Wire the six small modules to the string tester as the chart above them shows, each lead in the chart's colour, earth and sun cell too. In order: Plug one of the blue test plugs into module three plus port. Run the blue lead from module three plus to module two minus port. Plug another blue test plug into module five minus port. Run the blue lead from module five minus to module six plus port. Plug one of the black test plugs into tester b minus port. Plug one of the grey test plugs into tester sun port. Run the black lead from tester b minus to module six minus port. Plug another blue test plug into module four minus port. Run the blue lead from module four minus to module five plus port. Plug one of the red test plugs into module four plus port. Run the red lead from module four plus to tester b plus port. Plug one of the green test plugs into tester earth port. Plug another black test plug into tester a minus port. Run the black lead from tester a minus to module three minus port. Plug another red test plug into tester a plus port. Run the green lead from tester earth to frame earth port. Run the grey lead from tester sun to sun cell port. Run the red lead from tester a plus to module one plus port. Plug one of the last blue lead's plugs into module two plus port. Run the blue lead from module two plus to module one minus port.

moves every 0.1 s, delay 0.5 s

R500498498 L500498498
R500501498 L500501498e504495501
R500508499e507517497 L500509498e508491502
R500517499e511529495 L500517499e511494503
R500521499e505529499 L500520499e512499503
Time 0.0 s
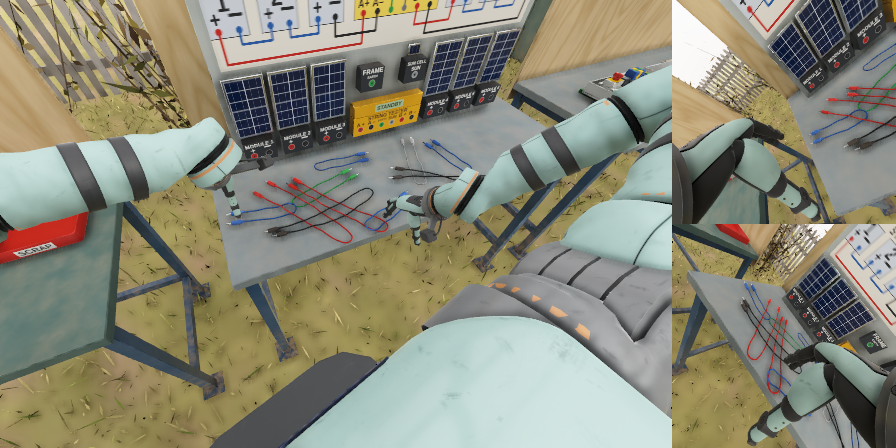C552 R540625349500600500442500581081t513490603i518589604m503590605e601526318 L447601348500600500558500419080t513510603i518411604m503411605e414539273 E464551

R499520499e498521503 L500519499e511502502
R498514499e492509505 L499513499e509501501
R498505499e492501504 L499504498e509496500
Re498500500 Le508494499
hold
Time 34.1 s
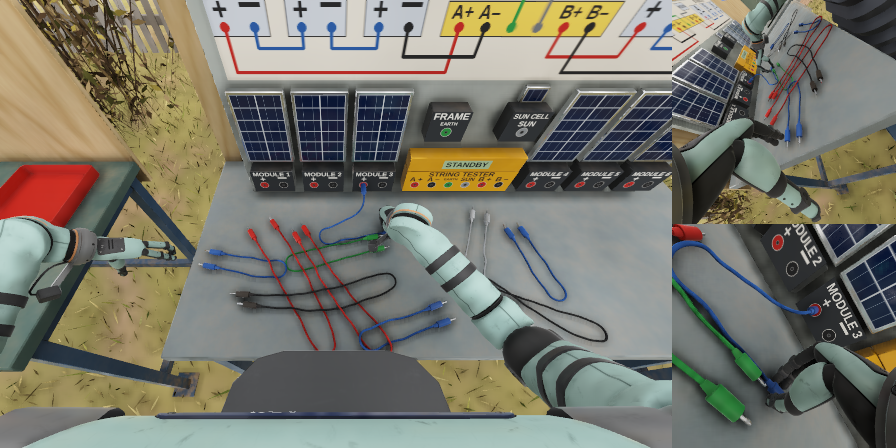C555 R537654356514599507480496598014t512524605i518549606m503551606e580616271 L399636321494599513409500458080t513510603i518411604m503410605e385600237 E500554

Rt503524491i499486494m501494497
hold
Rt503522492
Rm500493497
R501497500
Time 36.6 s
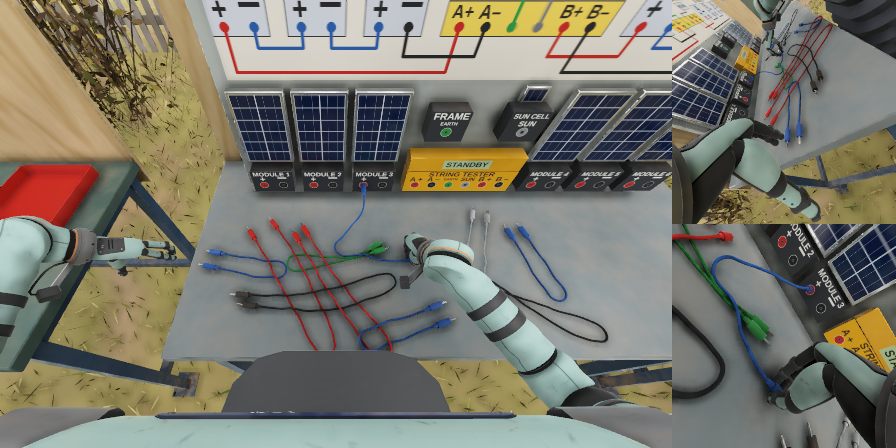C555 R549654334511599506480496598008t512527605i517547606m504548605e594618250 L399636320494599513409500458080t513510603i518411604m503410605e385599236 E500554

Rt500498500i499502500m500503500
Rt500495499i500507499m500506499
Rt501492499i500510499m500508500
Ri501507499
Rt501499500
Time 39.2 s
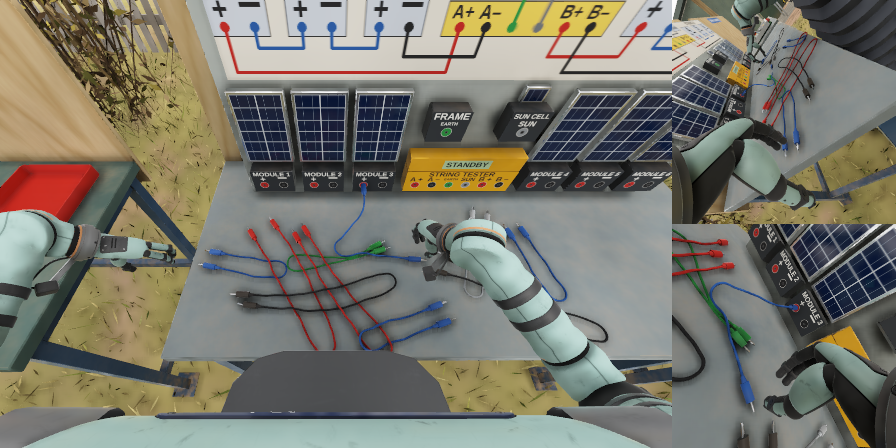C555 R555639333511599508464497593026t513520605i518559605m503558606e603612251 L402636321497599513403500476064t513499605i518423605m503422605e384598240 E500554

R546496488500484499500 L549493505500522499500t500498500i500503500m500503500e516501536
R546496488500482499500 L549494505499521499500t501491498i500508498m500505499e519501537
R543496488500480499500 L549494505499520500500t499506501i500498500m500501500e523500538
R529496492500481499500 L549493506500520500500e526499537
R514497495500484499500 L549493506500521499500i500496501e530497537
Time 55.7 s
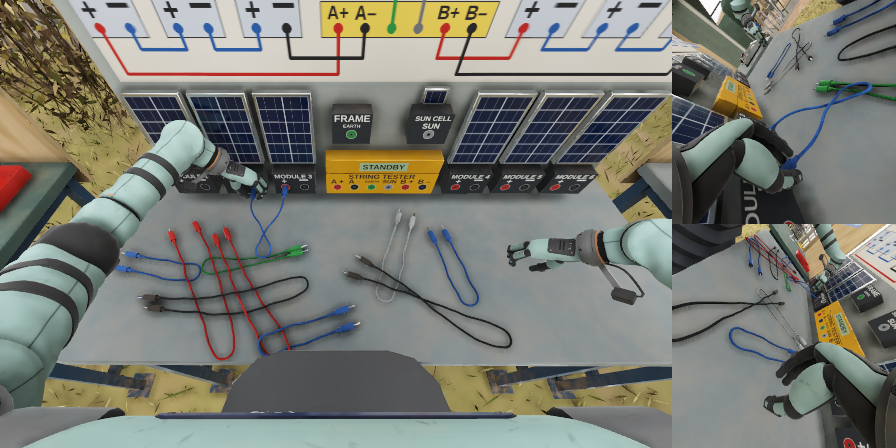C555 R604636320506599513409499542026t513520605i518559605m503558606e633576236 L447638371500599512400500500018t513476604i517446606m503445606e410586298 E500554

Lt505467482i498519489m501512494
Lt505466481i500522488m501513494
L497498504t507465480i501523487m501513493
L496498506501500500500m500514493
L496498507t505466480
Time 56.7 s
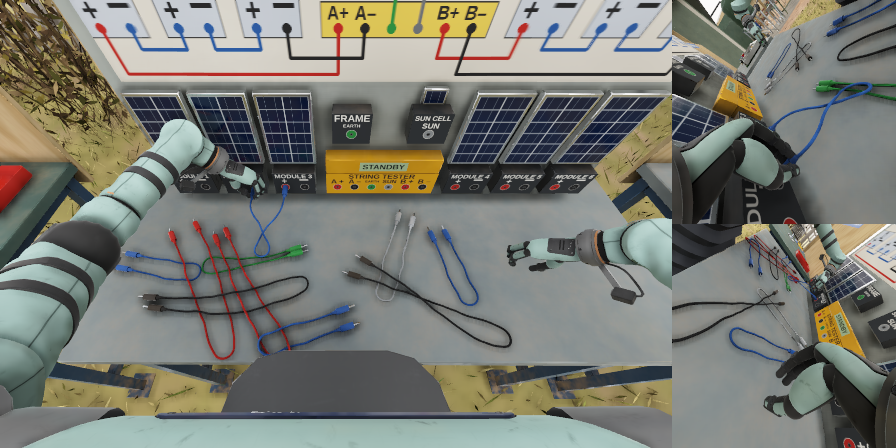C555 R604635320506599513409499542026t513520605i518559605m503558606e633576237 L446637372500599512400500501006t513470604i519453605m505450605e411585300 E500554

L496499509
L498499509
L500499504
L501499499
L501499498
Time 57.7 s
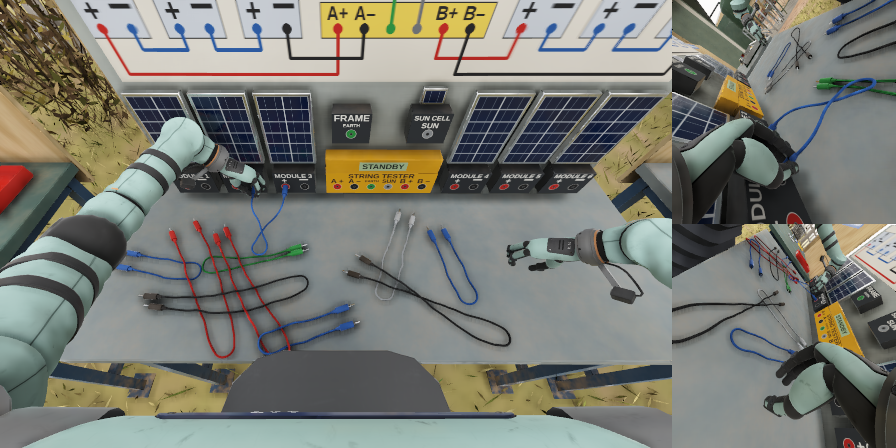C555 R604635321506599513409499542026t513520605i518559605m503558606e632576238 L446637374500599513400500501005t514467603i519451605m503447606e412585302 E500554

R482495519501484501500 L499496500t501500500i501499500m500499500
R473495529500482501500 L499495500t501500500i501498500m500498500
R470496533500483500500 L500493498t501501499m500498499
R469499533501485500500 L499489493t500501499i500498499m500498499
R468503531501485501500 L496483482500497499500t500506500i500495500m500495500
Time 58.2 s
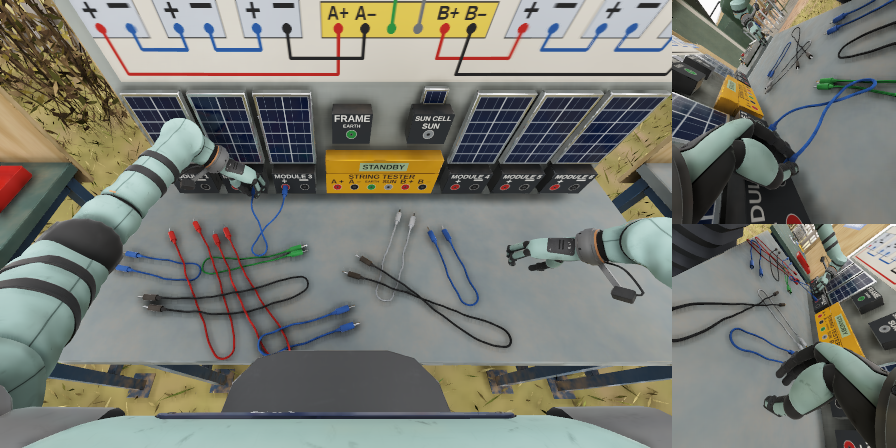C555 R604635320505599513409499541026t513520605i518559605m503558606e632576238 L446637373500599513400500501005t513468603i518451605m503448606e412585300 E500554

R469507530500484501500 L493479471500495499500t499509501i500493500m500495500
R473513526500484500500 L486483463500494500500m500497499
R478518522501484500500 L479489460500493500500t499505501i499497500
R486517513501488500500 L474495461500493499500t500503501
R495513504501492500500 L471499463500493499500
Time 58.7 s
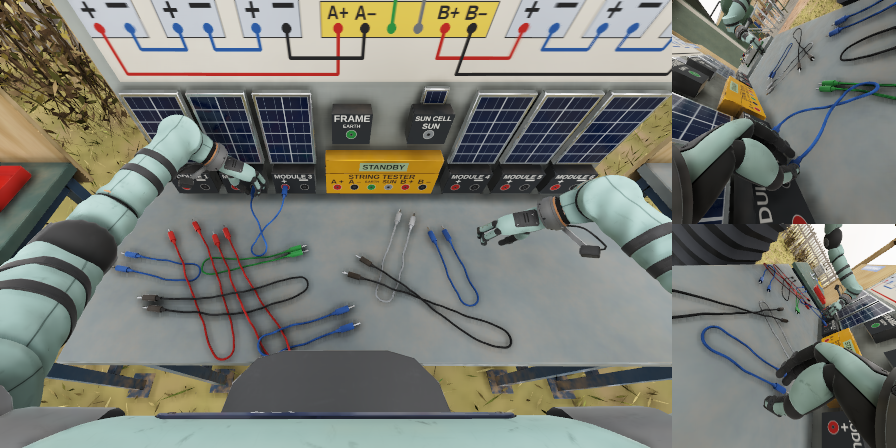C555 R590635336499599514400498509026t513520605i518559605m503558606e626583259 L446635371499599513400499500010t514470603i519449605m503445606e409585298 E500554

R499507500 L470501464499494499500
L469502465499494499500
R501498499500500500500 L467504467500494500500m500501500
L466506468500494500500
L465507469499494500500
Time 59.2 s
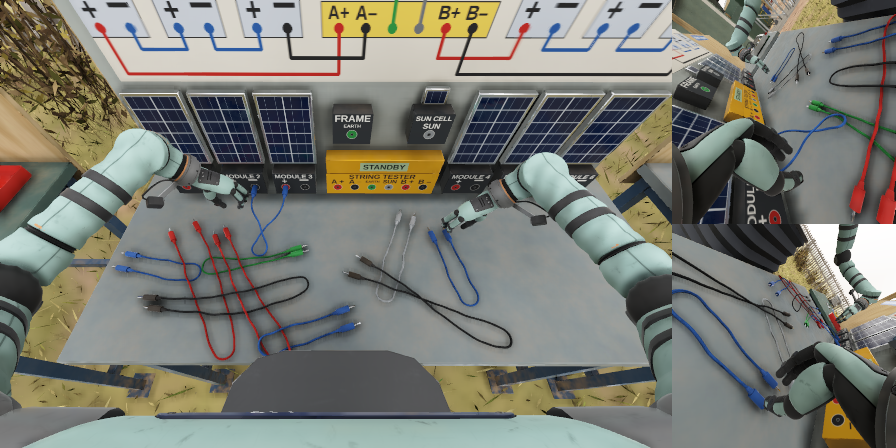C555 R577643349494599513402496480026t513520605i518559605m503558606e612589280 L438628353498599514401500488025t512479604i518442605m503441605e390586279 E500554

L465507470499494500500
R500499499 L465508471500493500500
L467508473500491500500
L473506478500490501500
L482504485500491501500
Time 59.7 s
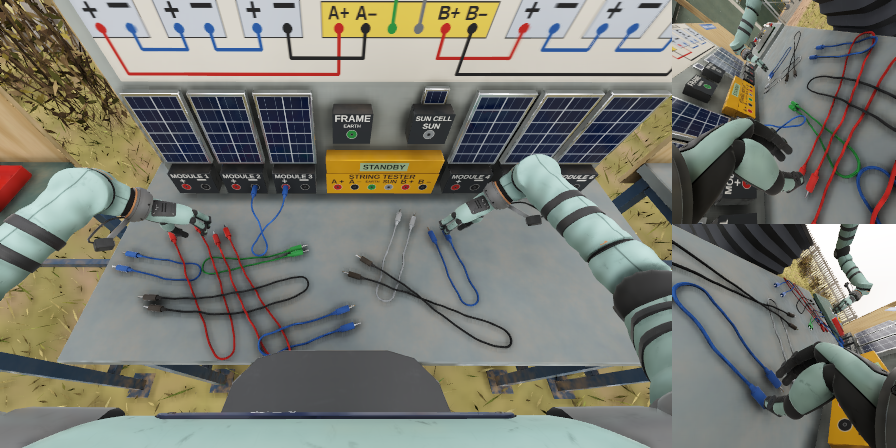C555 R577645350493599513403496476026t513520605i518559605m503558606e610590282 L420630335497599514403501476026t513480605i518442605m503441605e376582257 E500554

L491501492
L498500497500498500500
hold
hold
hold
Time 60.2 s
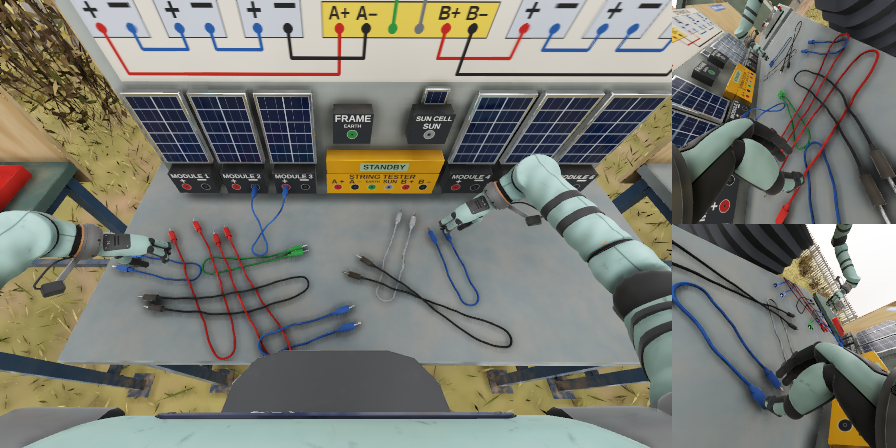C555 R577645350493599513403496476026t513520605i518559605m503558606e610590282 L402634320495599513408501461026t513480605i518442605m503442605e372577238 E500554

hold
L501498499
R501498499
hold
R501499499
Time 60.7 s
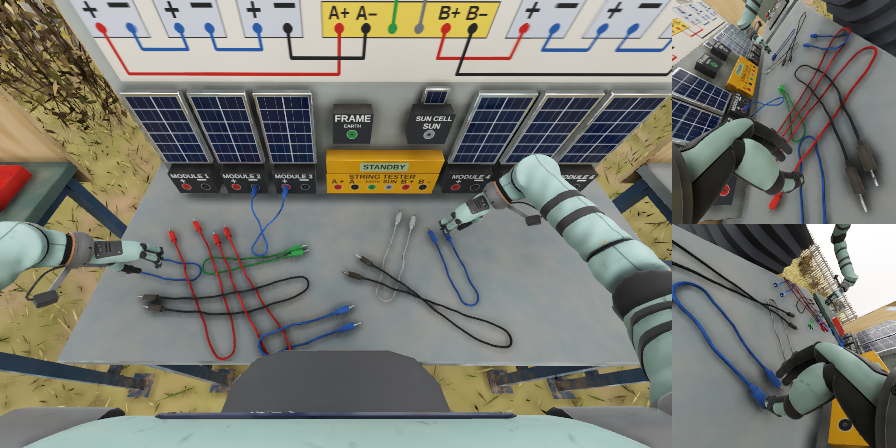C555 R577645350493599513403496476026t513520605i518559605m503558606e610590282 L399635318495599513410501457026t513480605i518442605m503442605e371576235 E500554

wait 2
R500504499500501500500t500503500i500497501m500497500
R500510500499501500500t500505499i500498500m500498499
R500514500499501500500t500502500i500499500m500497500
R500514500499501499500t500503499i500498499m500498499
R500512499t501509498i499493499m500497499
R501509499t500501500i499500500m500499500
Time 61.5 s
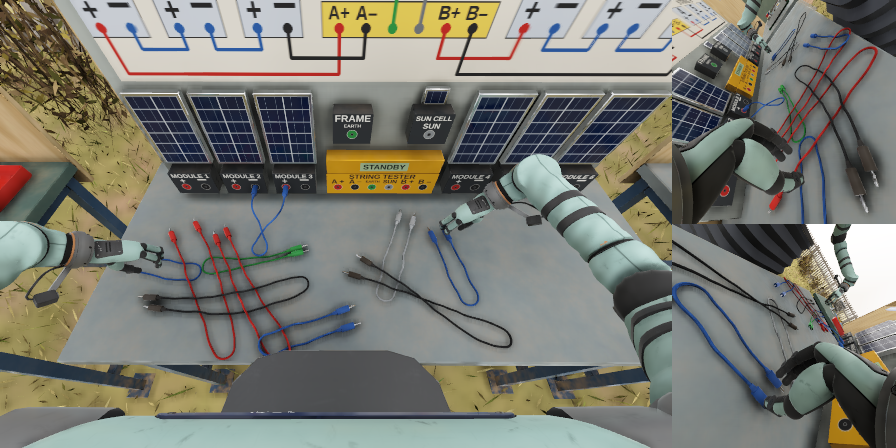C555 R577645350493599513403496476026t513520605i518559605m503558606e610590282 L400635319494599513410501457026t513480605i518442605m503442605e371576235 E500554

R501506499t500505499i500497500m500498500
R500503499t499495502i500502501m500501501
Rt500496501
hold
Rt500496501m500501500
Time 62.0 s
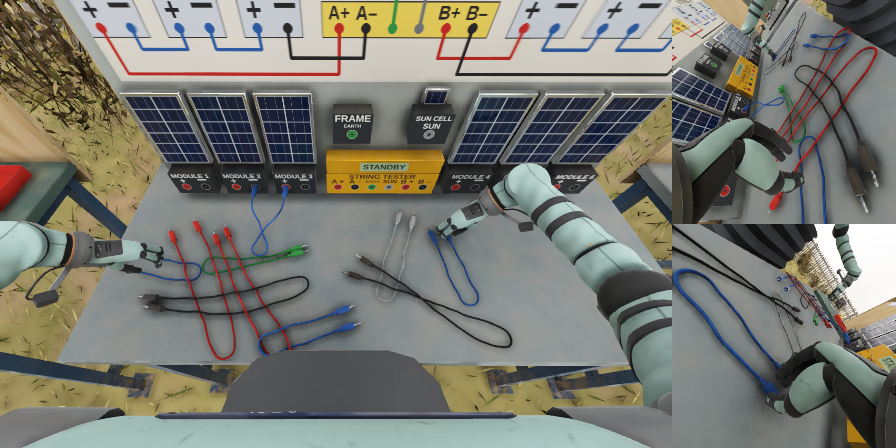C555 R577652350494599511403496478016t513526604i518554605m503554605e607592283 L400635319494599513410501457026t513480605i518442605m503442605e371576235 E500554

hold
Rt500501501i500497500m500497500
Rt500504500i500494500m500495500
Rt500505500m500495500
Rt500506500i500494500m500494500
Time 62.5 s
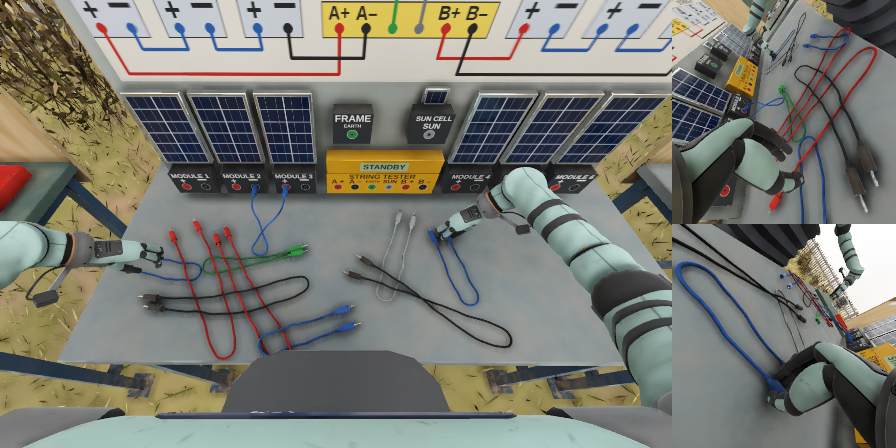C555 R577654350494599511403497478017t513525604i517554605m503555605e606593284 L400635319495599513410501457026t513480605i518442605m503442605e371576235 E500554

Rt500501500i500499500m500497500
Rt501508498i500494498m500498499
Rt501516494i500490496m500496497
Rt502522491i499487494m500494496
Rt502520492i499488495
Rt502521492i499487494m501493497 L501498499
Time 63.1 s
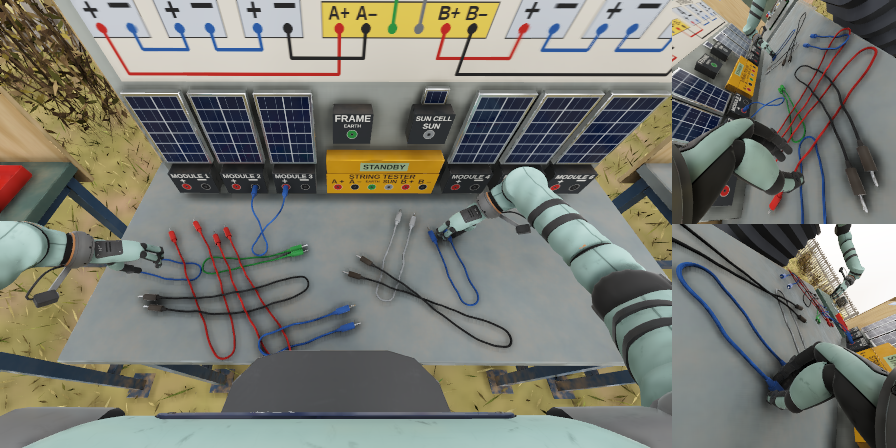C555 R577654350494599511403497478011t513527605i517550606m503550606e606593284 L400635319494599513410501457026t513480605i518442605m503442605e371577235 E500554

Ri500486495
R500496499
R500490499
R500480498
R500471497500501501500
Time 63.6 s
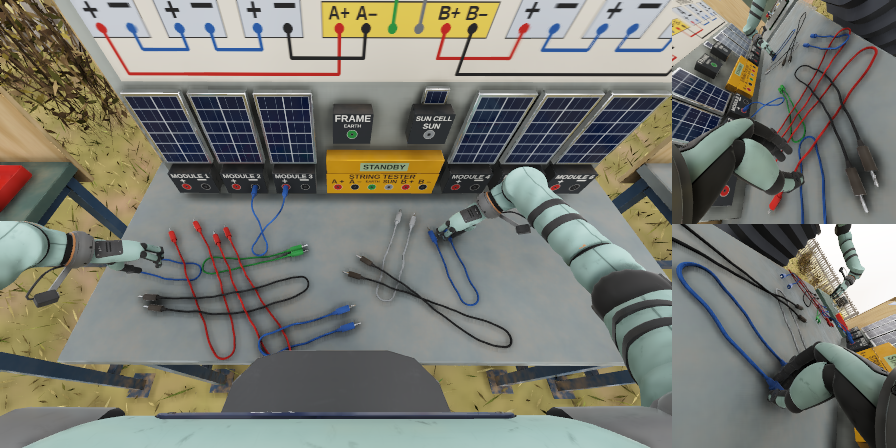C555 R577654350494599511403497478009t512528604i517549605m503549605e606593284 L400635319494599513410501457026t513480605i518442605m503442605e371576235 E500554

R499464495500503500500
R498461492500503500500
R496460489500504500500
R492462487500505500500
R487465483500506499500
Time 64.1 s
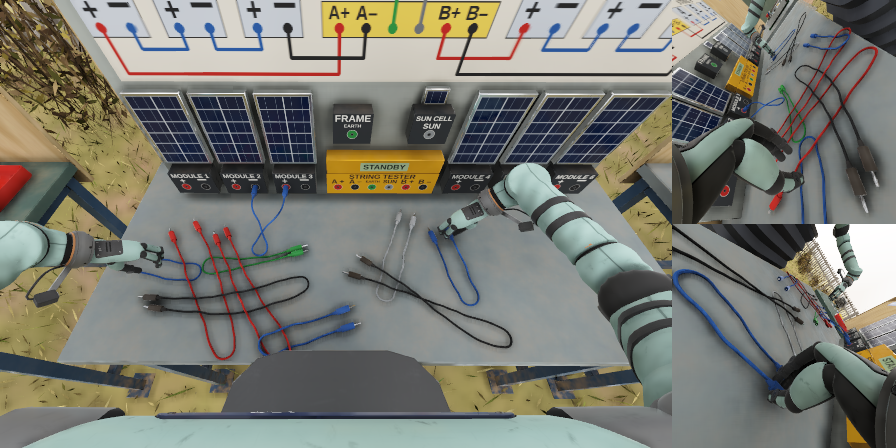C555 R577650350494599511403497478009t512528605i518549606m504549605e608591283 L400635319495599513410501457026t513480605i518442605m503442605e371576235 E500554

R484470481500508499500
R485480483499509500500
R488490487499509500500
R493496492500506500500
R498498497500502500500
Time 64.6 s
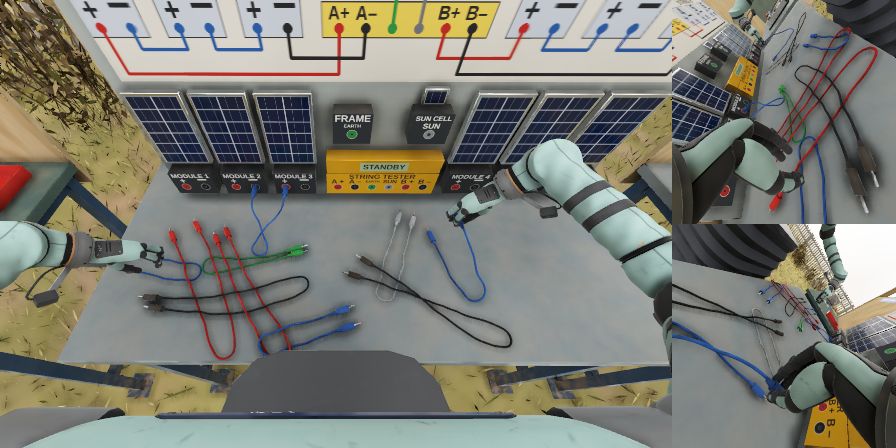C555 R574630346496599512401498485009t512528605i518549606m504549605e618584277 L400635319494599513410501457026t513480605i518442605m503442605e371576235 E500554

hold
hold
Rt503521492
hold
hold
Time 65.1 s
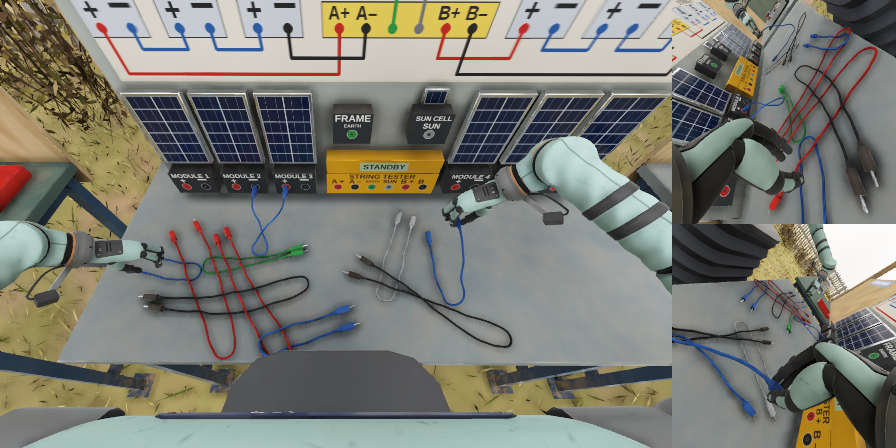C555 R567621338500599512400500500009t512528605i518549606m504549605e624580271 L400635319495599513410501457026t513480605i518442605m503442605e371577235 E500554

B500499500
B500492500
B500480500
B500468500
B500457500
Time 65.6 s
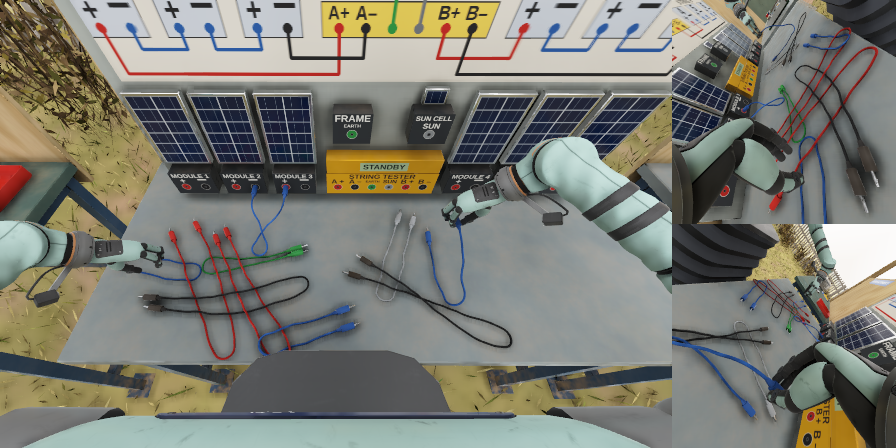C555 R567621338500599512400500500009t513528605i518549606m504549605e624580271 L400635319494599513410501457026t513480605i518442605m503442605e371576235 E500554

B500448499
B500442499
B501439500
B501439500
B500443500
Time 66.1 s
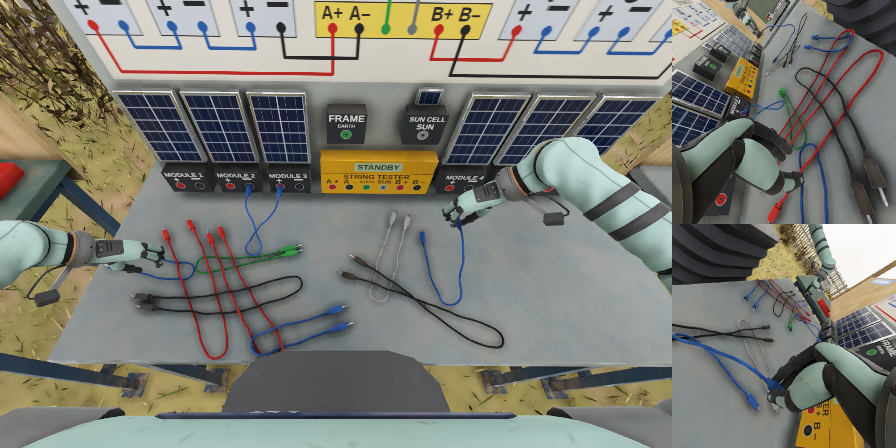C555 R569620338501599512400501500009t513528605i518549606m504549605e627580271 L402636319495599513410501457026t513480605i518442605m503442605e375576235 E500554

B500448499
Rt504521492i499486494m500494498 B500456499
B500467500
B500479500
hold
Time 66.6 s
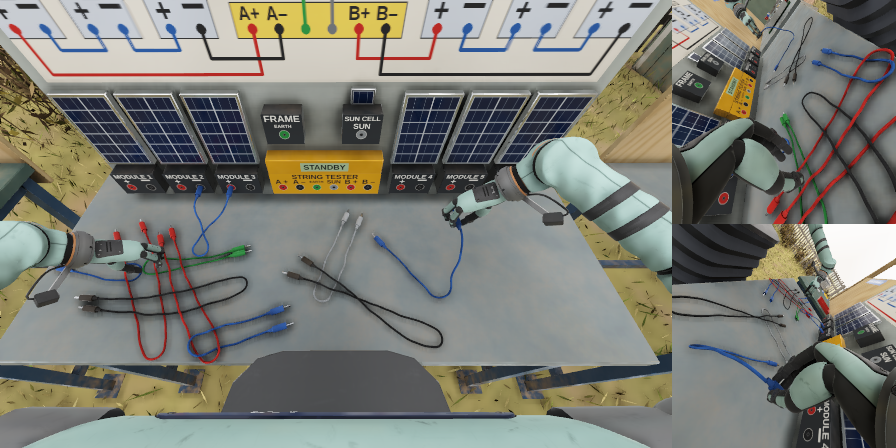C555 R567621338500599512400500500009t513528605i518549606m504549605e623580271 L399635319494599513410500457026t513480605i518442605m503442605e370577235 E500554

hold
hold
hold
hold
hold
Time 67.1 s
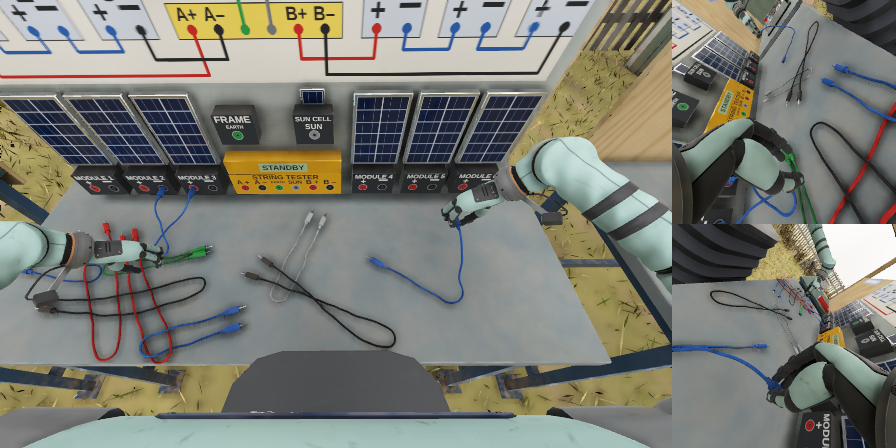C555 R566621338499599512400499500009t513528605i519548606m504549605e621580272 L398635319494599513410500457026t513480605i518442605m503442605e368577235 E500554

hold
hold
hold
hold
R499504508
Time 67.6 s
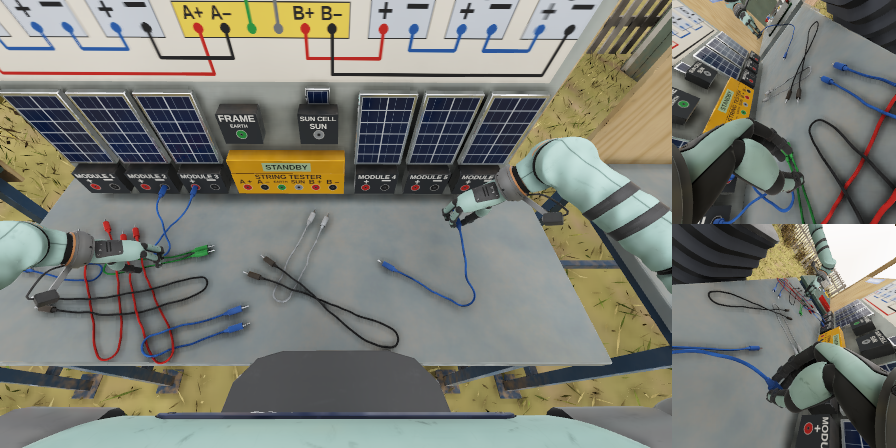C555 R568620338500599512400500500009t513528605i519548606m504549605e625580271 L400635319495599513410501457026t513480605i518442605m503442605e373576235 E500554

R500512518
R500518528
R500522535
R500522538
R499520537
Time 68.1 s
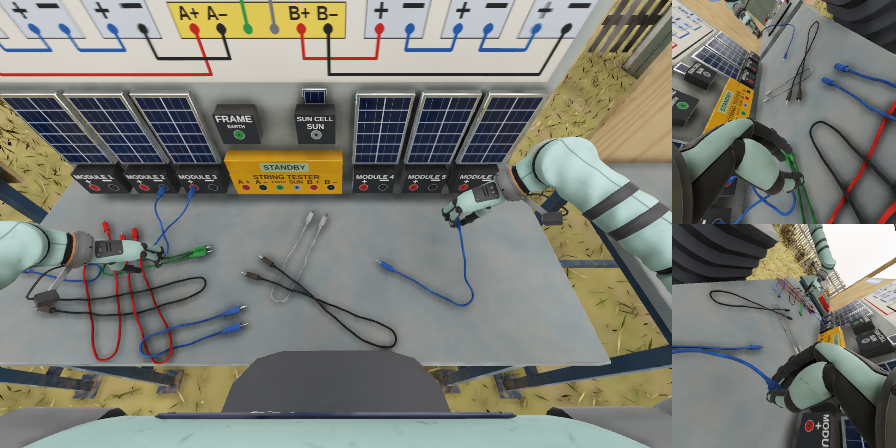C555 R567621338500599512400500500009t513528605i519548606m504549605e624580271 L400635319494599513410501457026t513480605i518442605m503442605e371576235 E500554

R499515531
R500510524501500499500
R500505516
R500500509
R501498504
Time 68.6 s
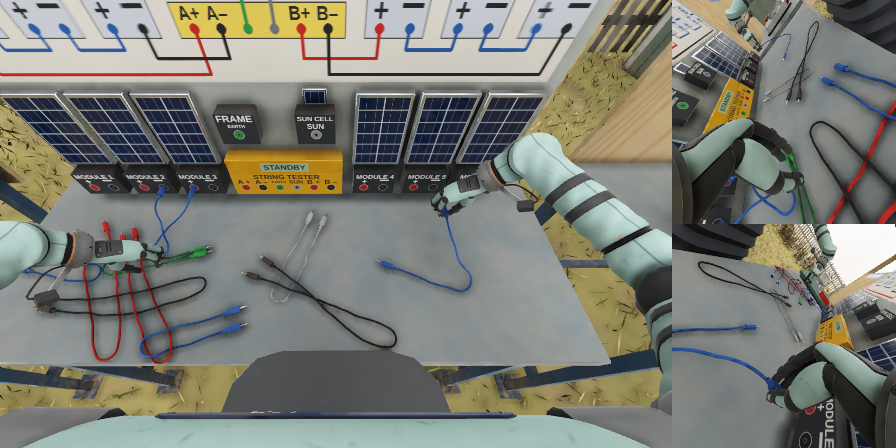C555 R567632354499599511400499500009t513528605i519548606m504549605e612585284 L400635319494599513410500457026t513480605i518442605m503442605e371576235 E500554

hold
hold
hold
R501499500501501500500
R500498500503503500500
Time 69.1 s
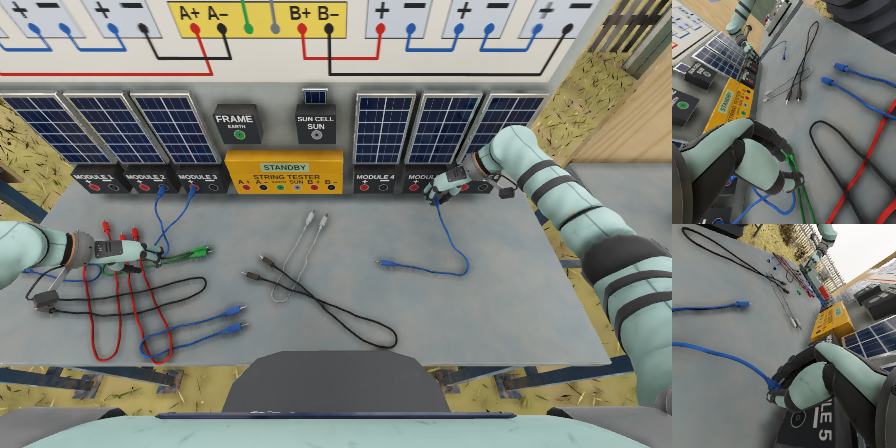C555 R567637367500599511400500500009t513528605i519548606m504549605e601585294 L400635318494599513410501457026t513480605i518442605m503442605e371576235 E500554

R500498501504503500500
R501498502
R501498502
R500499502
R500499502
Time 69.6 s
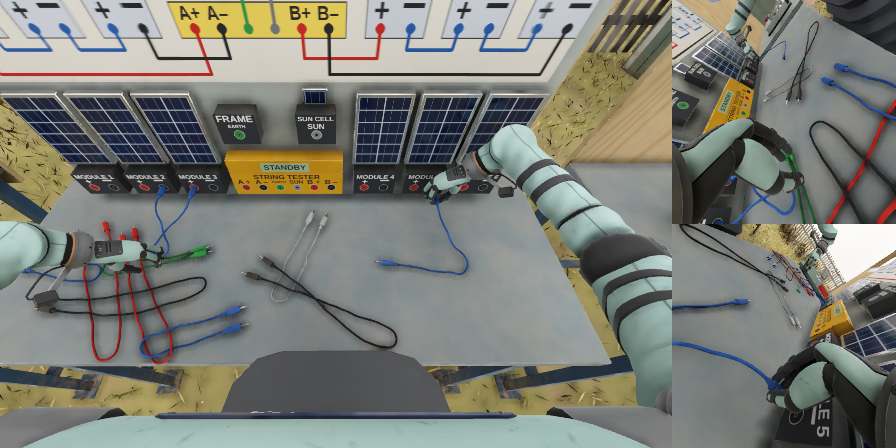C555 R567637368500599513400500501009t513528605i519548606m504549605e601585294 L400635319495599513410501457026t513480605i518442605m503442605e371576235 E500554

R501498502
R501498502
R501498502
R501498503
R500499504
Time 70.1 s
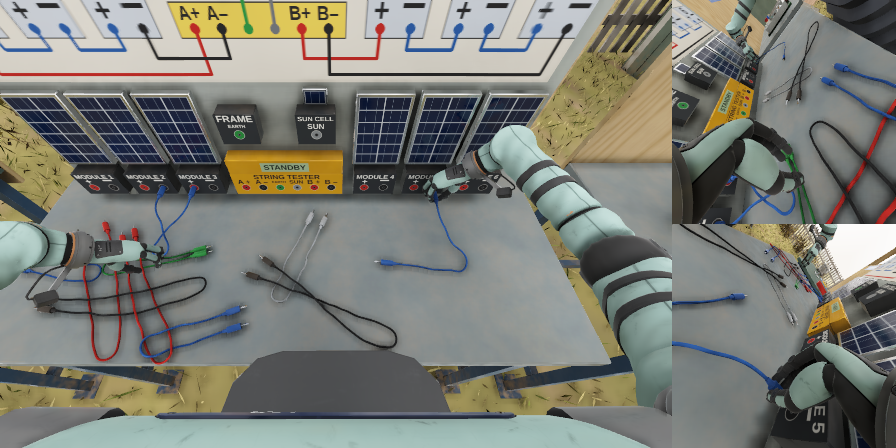C555 R567637369501599516400500503009t513528605i519548606m504549605e601586293 L400635319494599513410501457026t513480605i518442605m503442605e371576235 E500554

R500499506
R501499500t500520492i497485493
hold
hold
Ri500486494
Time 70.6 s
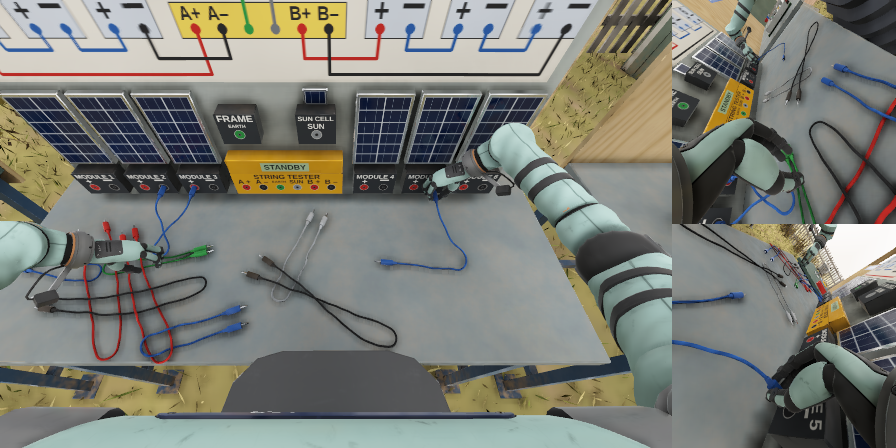C555 R567637371501599516400500503008t515528605i519549606m504549605e600585296 L400635319495599513410501457026t513480605i518442605m503442605e371576236 E500554

hold
hold
hold
R502499500
R503499501
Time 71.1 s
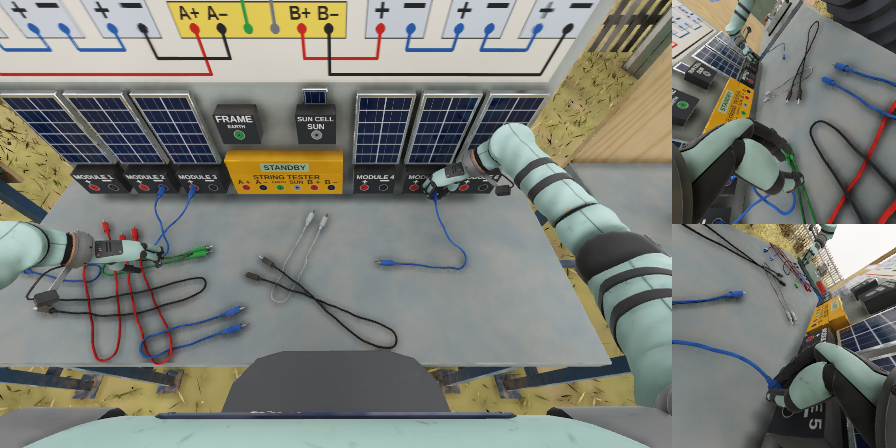C555 R566637370501599516400500503008t514528605i516549605m503549605e600585294 L400635318495599513410501457026t513480605i518442605m503442605e371576235 E500554

R502499502
R501499503
hold
Rt500520492
hold
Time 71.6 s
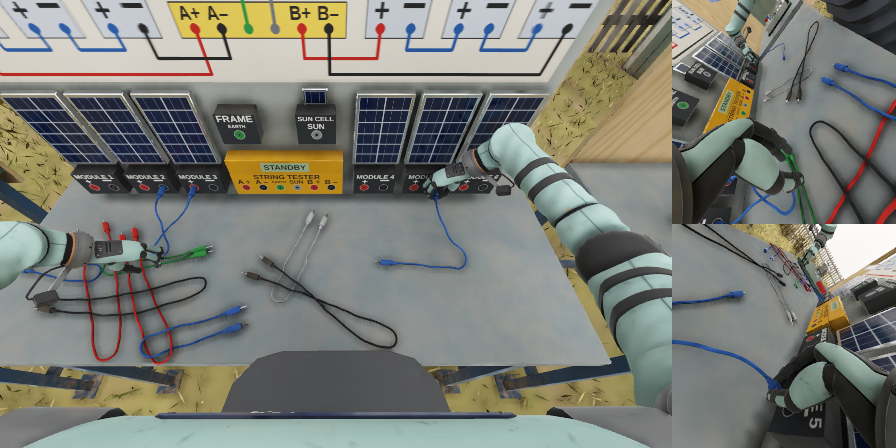C555 R567637371501599516400500503008t514528605i516549605m503549605e600585295 L400635319495599513410501457026t513480605i518442605m503442605e371576235 E500554

hold
R502498500
hold
R501498501
hold
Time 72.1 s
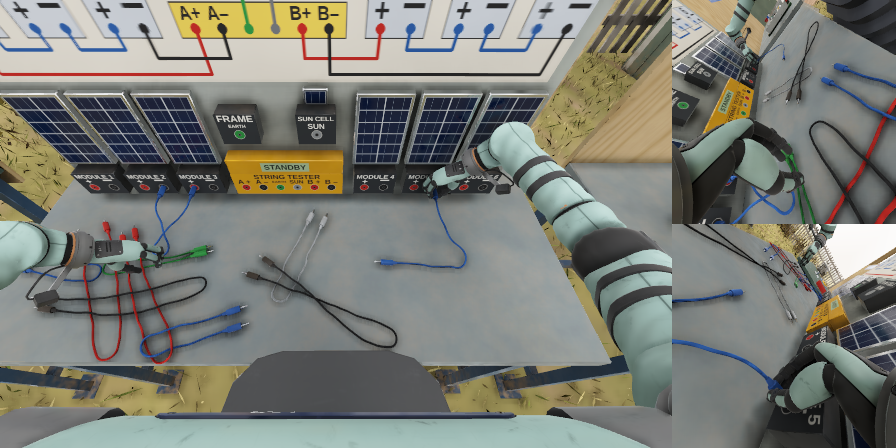C555 R567637372501599516400500503008t513528605i516549605m504549605e599585296 L400635319495599513410501457026t513480605i518442605m503442605e372576235 E500554

hold
hold
R501499501t500510497i500493498m500497499
R501499502t499500500i500499500m500499500
R501498502t500499500i500501500m500501500
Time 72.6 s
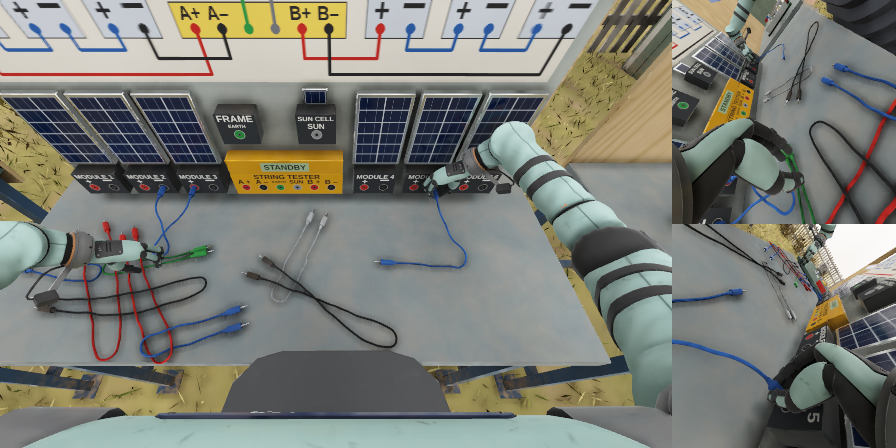C555 R567637372501599516400500503008t513528605i516549605m503550605e599585296 L400635319495599513410501457026t513480605i518442605m503442605e371576235 E500554

Rt500499500i500501500m500502500
R501500496498499500500t500499500i500502500m500502500
R501500491496498501500t500498500i500503500m500503500
R502499492497498501500t500496499i500504499m500504499
Rt500497499
Rt500499500i501502500m500501500
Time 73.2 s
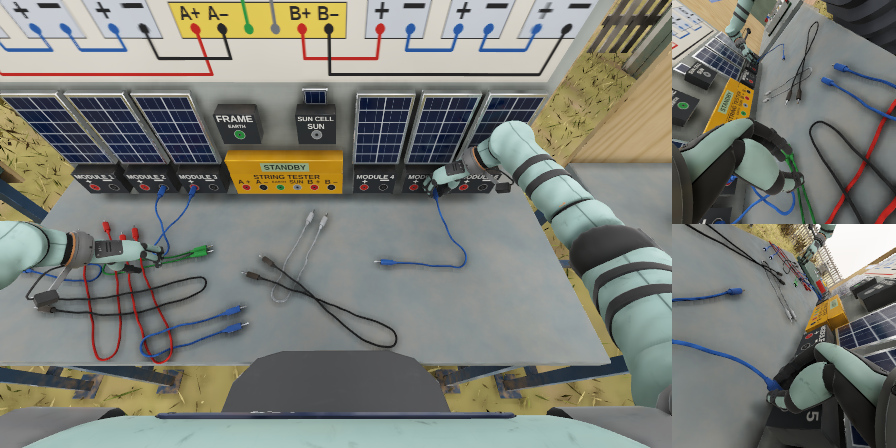C555 R567637373501599516400500503011t513526605i516550606m503551606e598584297 L400635319495599513410501457026t513480605i518442605m503442605e371576235 E500554

R500499499
hold
hold
Rt500506500i500495500m500494500
hold
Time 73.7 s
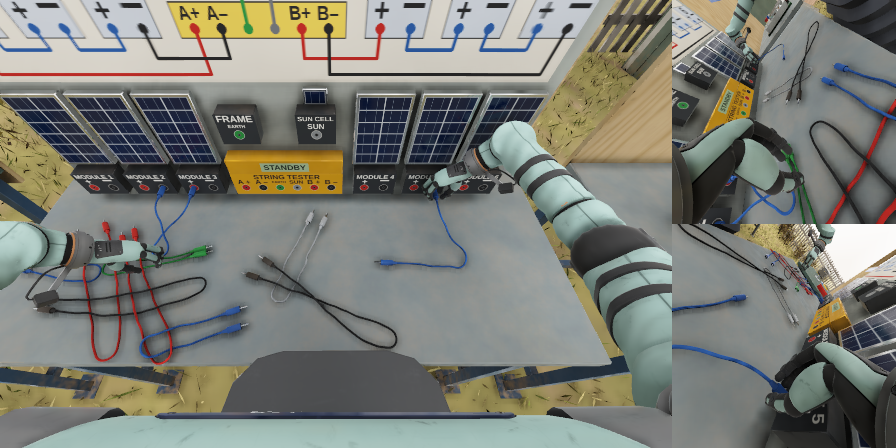C555 R568637370500599512400500500019t513523604i517554605m503555605e598584297 L400635318494599513410501457026t513480605i518442605m503442605e371576235 E500554

Rt500506500i500494500m500494500
R501498499t500501500i500494500m500499500
Ri500494500m500499499
Rt500503500m500497499
Rt502518494i499491496m500492497
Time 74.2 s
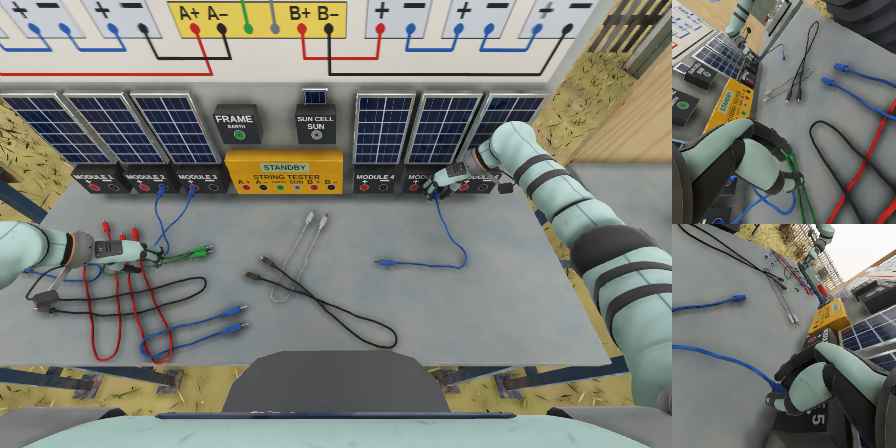C555 R568638370500599512400500500014t513526605i517553606m503552606e598584297 L400635318495599513410501457026t513480605i518442605m503442605e371576235 E500554

Rt504531485i499482490m501488494
Rt506539476i498476485m501485492
Rt505537477i499476486
R501499501
R501499503501500500500t503534479
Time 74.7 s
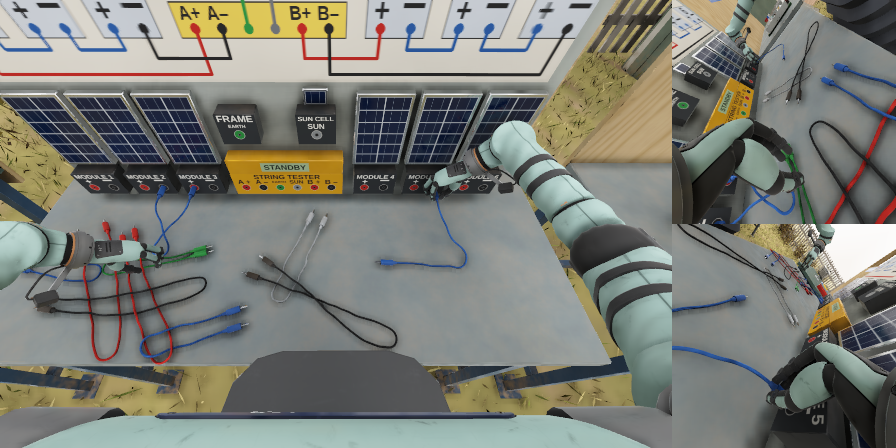C555 R568637370500599512400500500009t513527605i518547606m503551606e598584297 L400635319495599513410501457026t513480605i518442605m503442605e371576235 E500554

R502499505m501485492
R503499507t501530483i498479489m501486494
R503499509t499526486i498482491m499488494
R504499510t498522490i498485493m497489495
R504500511t497517493i498487495m498490496
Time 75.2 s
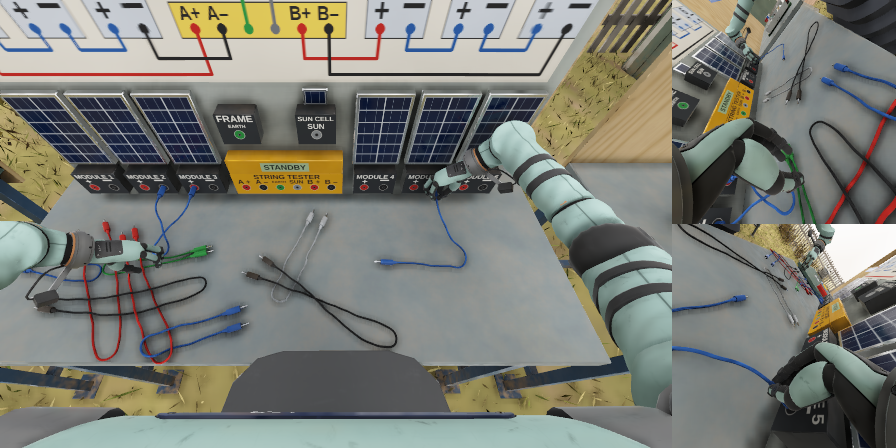C555 R568637371500599512400500500002t517533603i518546605m503550606e598584297 L400635319495599513410501457026t513480605i518442605m503442605e371576235 E500554

R505500511t496512496i497491497m500492497
R506501510t494507498i495493498m500494498
R506501509
R505501510t493507498i497490496m500492497
R502502510t494507497i498488495m500491496
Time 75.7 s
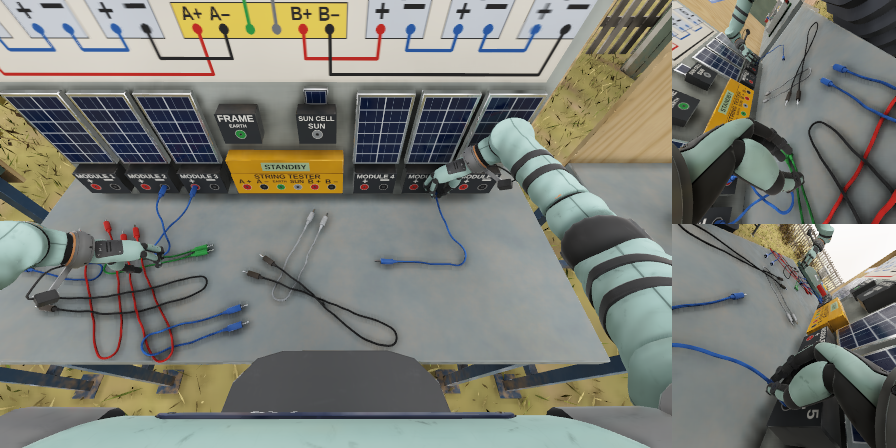C555 R568637374499599512400499500003t519533603i520546605m504550606e595583301 L400635319495599513410501457026t513480605i518442605m503442605e372577237 E500554

R501501507t494508496m501490496
R499501501t494510496i497487495
R499501499
Rt496513495m500491497
hold
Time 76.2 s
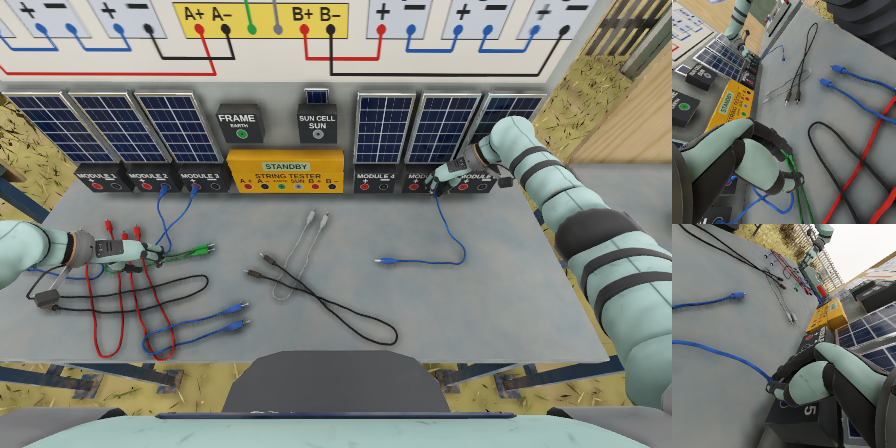C554 R569637376499599512400499499005t520535604i520550607m503553607e594581304 L400635320495599513410501457026t513480605i518442605m503442605e372577238 E500554

hold
R501501501500500500500
R501500501t498507497i500495498m500496498
R501498500t501500500i500501500m500501500
R500497500t500499500i500501500
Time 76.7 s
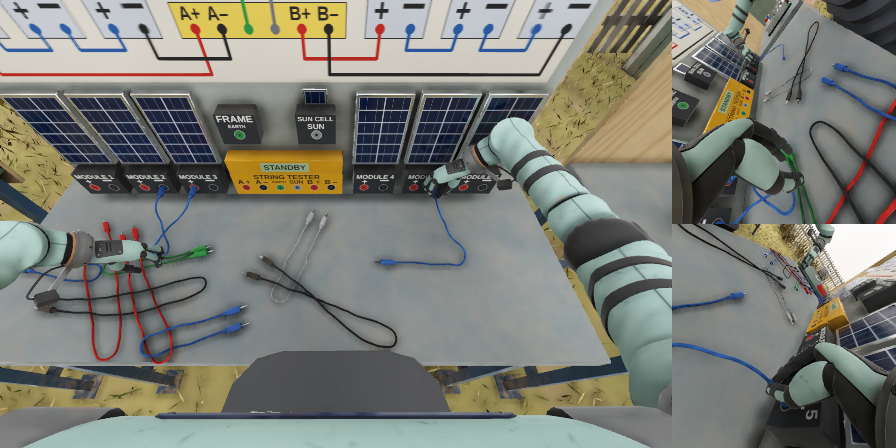C555 R568637373500599512400500500004t518533604i518548606m503550606e596583299 L400635319495599513410501457026t513480605i518442605m503442605e371577236 E500554

R500496499t500499500i500502500m500502500
R500493498t499498500i500502500m500502500
R501490496501500500500t499497500i500503500m500503500
R500485488501495500500t497491500i500508500m500507499
R498479476500487500500t496491501i500508500
